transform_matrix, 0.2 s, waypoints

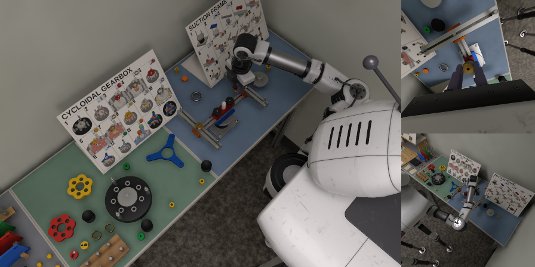R 616 -221 204, 0 1 -100, -97 23 0, 25. Base. Camera 218 385 1227, 31 -33 -89, -71 -71 1
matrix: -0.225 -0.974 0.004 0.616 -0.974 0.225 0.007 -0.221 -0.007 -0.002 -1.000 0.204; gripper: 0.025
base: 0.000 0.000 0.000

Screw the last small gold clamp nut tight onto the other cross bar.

matrix: -0.070 -0.998 0.005 0.616 -0.998 0.070 -0.003 -0.263 0.003 -0.005 -1.000 0.204; gripper: 0.001
